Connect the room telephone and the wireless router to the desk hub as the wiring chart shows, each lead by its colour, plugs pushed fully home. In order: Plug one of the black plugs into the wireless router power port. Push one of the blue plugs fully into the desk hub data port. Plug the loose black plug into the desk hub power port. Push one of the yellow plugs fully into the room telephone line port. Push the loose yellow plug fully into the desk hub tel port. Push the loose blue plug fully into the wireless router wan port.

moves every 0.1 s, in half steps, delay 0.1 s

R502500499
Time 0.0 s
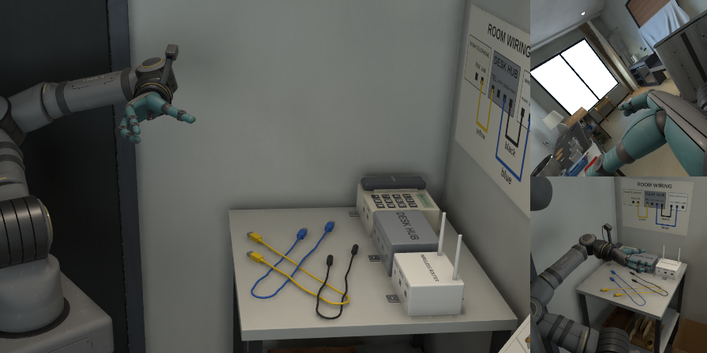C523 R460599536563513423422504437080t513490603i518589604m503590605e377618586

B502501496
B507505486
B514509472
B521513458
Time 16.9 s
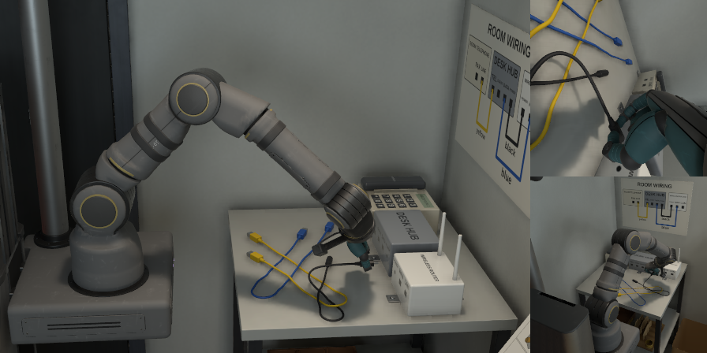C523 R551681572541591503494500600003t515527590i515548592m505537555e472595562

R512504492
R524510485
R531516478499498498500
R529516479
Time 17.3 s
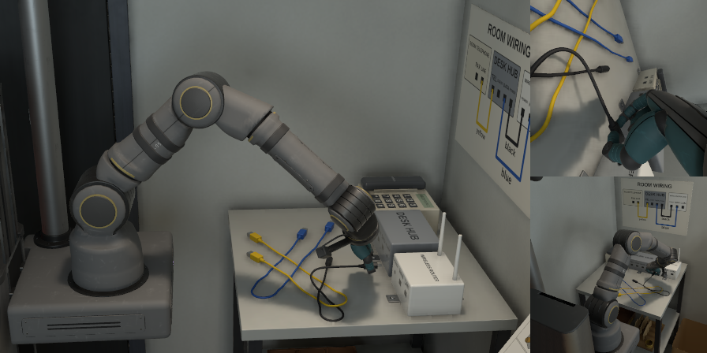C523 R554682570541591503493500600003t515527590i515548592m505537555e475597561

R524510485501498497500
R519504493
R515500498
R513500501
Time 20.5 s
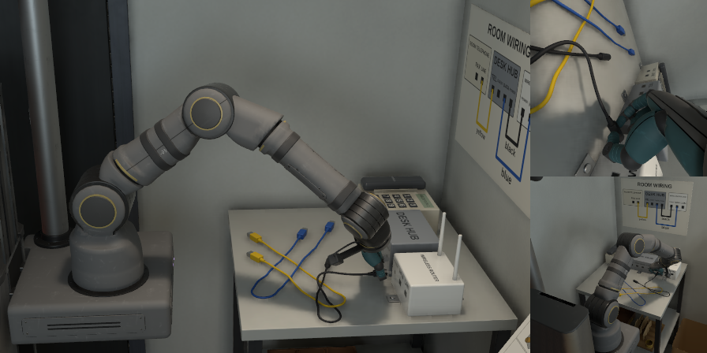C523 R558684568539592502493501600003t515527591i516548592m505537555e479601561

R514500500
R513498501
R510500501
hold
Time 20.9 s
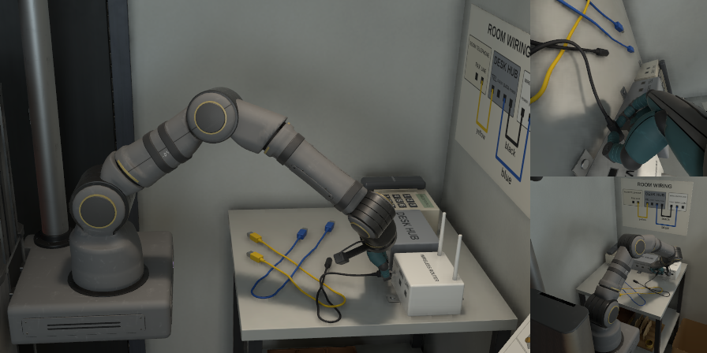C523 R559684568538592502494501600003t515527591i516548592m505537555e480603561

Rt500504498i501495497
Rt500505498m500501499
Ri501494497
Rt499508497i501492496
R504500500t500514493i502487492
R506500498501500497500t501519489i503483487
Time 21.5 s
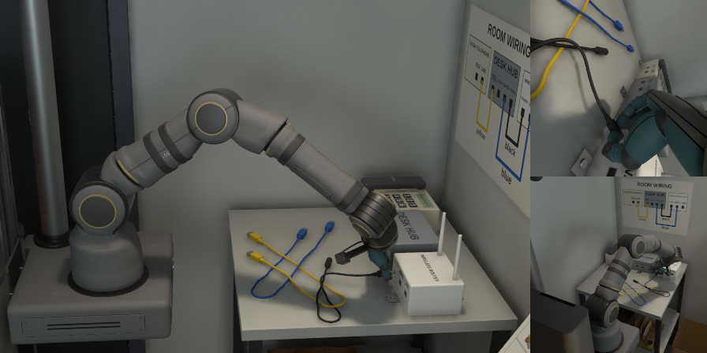C523 R560684568538592502494501600003t515527591i516548591m505538554e480603561

R511500498502500489500i504482487m500500499
R513498499503500479500t501520489
R515498498502500473500
R515498498501500471500
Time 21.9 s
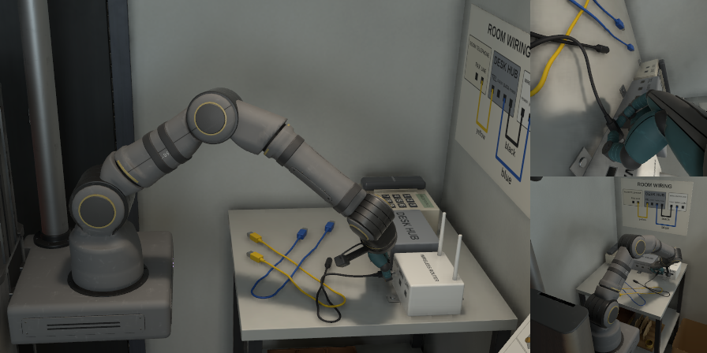C523 R561684568545589503494500600002t517528591i516548592m505538553e479602560

R518498498500500478500
R521498499
hold
Rt498518488
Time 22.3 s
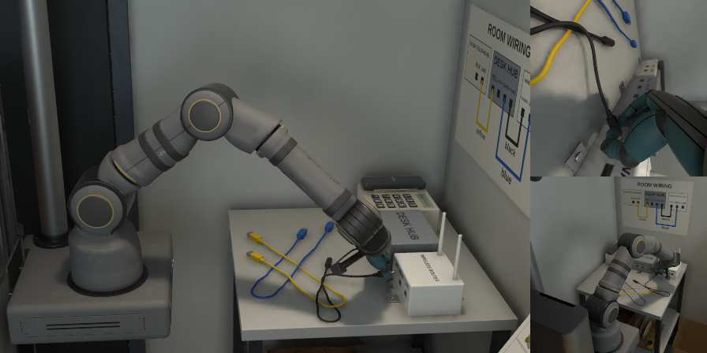C523 R562684569554584504493500600001t519529590i515548592m505538553e478601559

hold
hold
hold
hold
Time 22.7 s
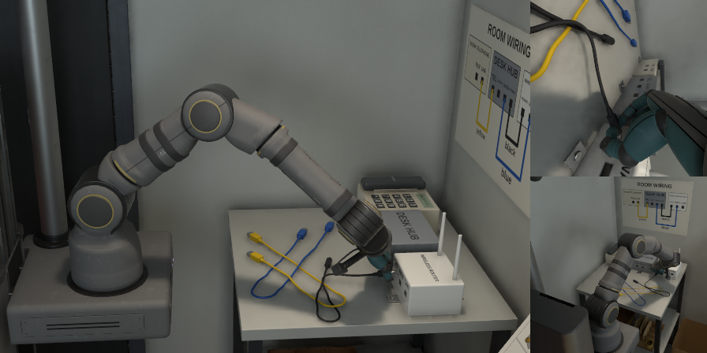C523 R562684569554584504493500600001t520530590i515548592m505538553e478601559

R505496497t499516491i504483489
R499496498t499508497i502492496
R496498498t500499500i500499500
Ri500501500
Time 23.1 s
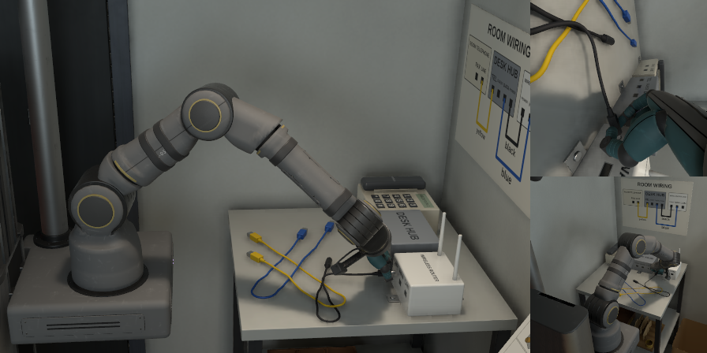C523 R562683569555584503494500600001t521529590i516548592m505538553e478600559

Rt500498499i500501499
R499500498t500498499i500502499
R492500498t499497500i499502500
R482500495t500498500i499502500
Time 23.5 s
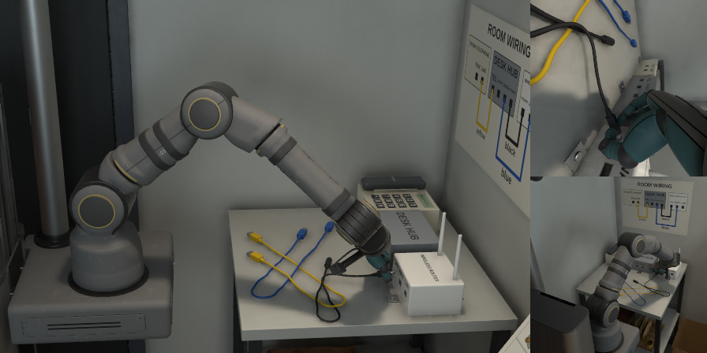C523 R562684568555584503494500600004t520527589i516551592m505538553e478600559

R472500494t499500501i499502500m500500501
R470500493t494502501i500497500m500499509
R476498496t495505501i501495500
hold
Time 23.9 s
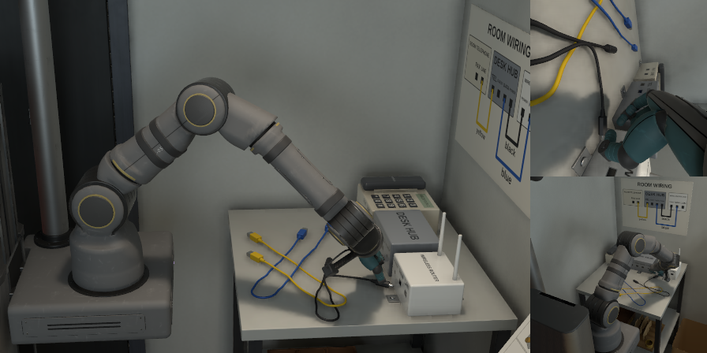C523 R558684568555583503494500600006t518526590i515552592m505537556e475597559

Rt499504500i501495500
R502500499500500500500i500495500
Rt499503500i500495500
R504500500t500503500
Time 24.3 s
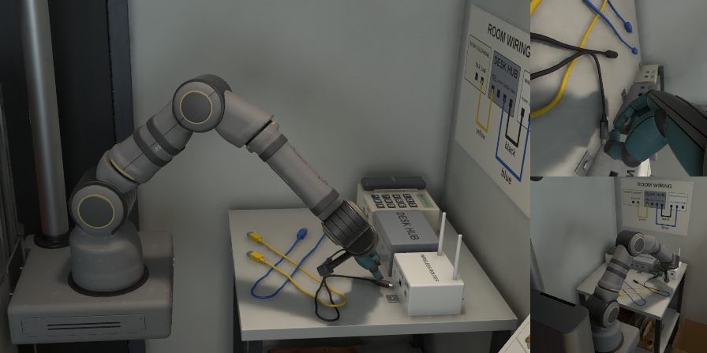C523 R556684567555584503494500600000t515531591i516546592m505537562e474597559

R504500500t500504500
R507500500t500504500i500499499
R509500499t500501499i500497498
R512500500t501502498i501496498m500500498
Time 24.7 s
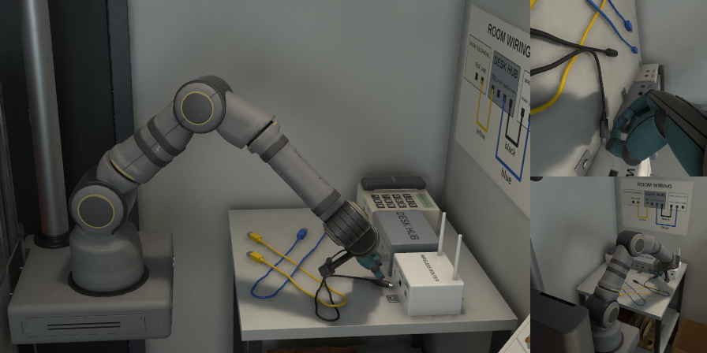C523 R557684567555584503494500600000t514534591i516544592m505537562e475597559

R513498499m500500497
R512500500
R512500500t500502499m500500498
R510500501m500500498
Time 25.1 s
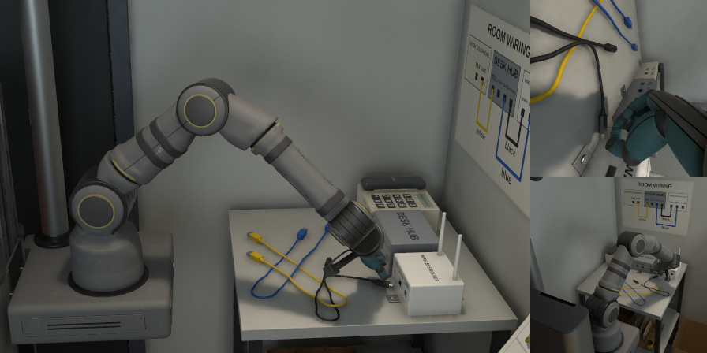C523 R559684567555584503494500600000t515533590i516542592m505537559e476598559

R507498500
hold
Ri500498499
Rt500501499
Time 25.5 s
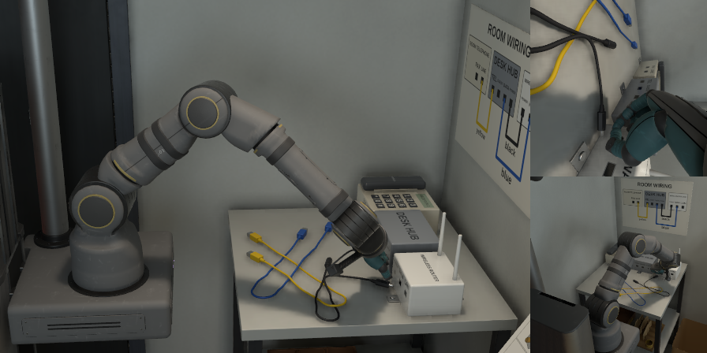C523 R560684567555583503494500600000t514533590i516542592m505537558e477599559

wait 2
R497500499t500499499i500502499m500500501
R496500498t500495500i499508500m500499503
R492500498t500493500i499511500m500500505
R490496499t500498501i499505501
R485488498t500495500i499506500
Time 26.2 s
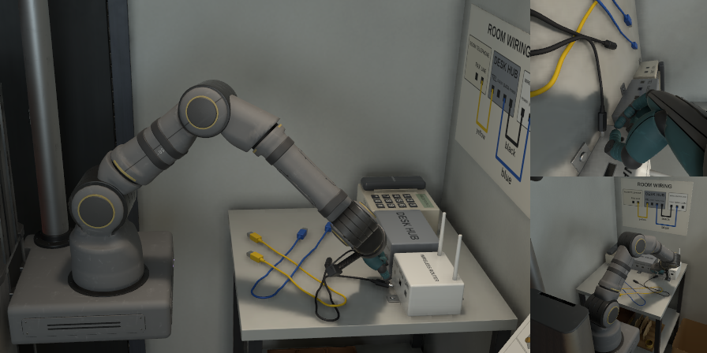C523 R560684567555583503494500600001t514529590i515549591m505536560e477599559

R477476498t500494500i499506500
R466466495t500495500
R456460495
R458464494
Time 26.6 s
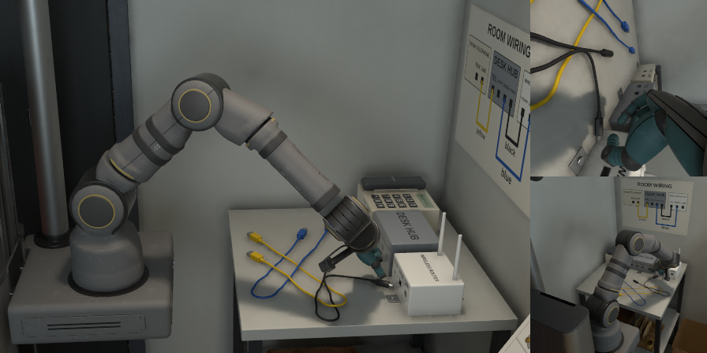C523 R556680567555583503494500600010t514523590i514556592m505537563e473595559

R465472496i500499500
R479484497i500499500
hold
hold
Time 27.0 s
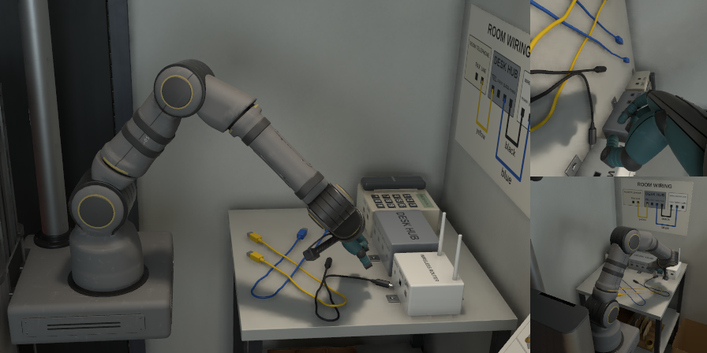C523 R549675566555583503494500600011t514523590i514556592m505537563e467590559

hold
hold
R500500500
R504502502501508502500
R508506509502520503500
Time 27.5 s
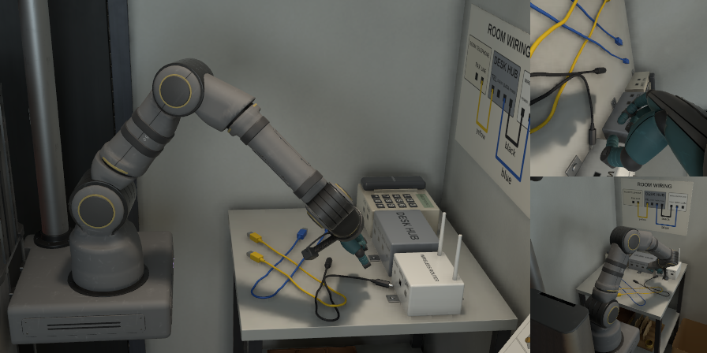C523 R549675566555584503495500600011t514523590i514556592m505537563e466590559

R514510515502536506500
R519514519502550511500
R523516521503558512500
R526516522503560512500
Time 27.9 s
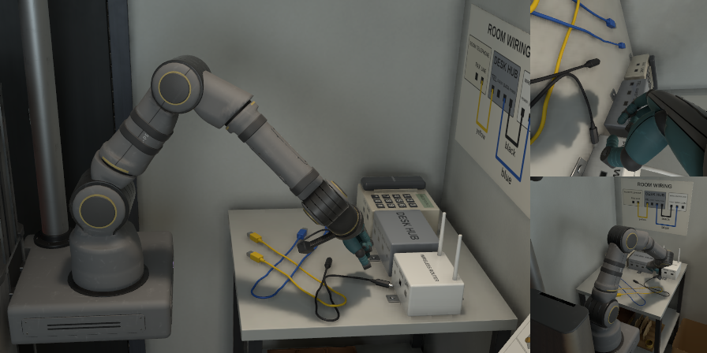C523 R552677568550586492517499599011t514523590i514556592m505537563e466589561

R522514519502552511500
R516510514502540506500
R510506508500524504500
hold
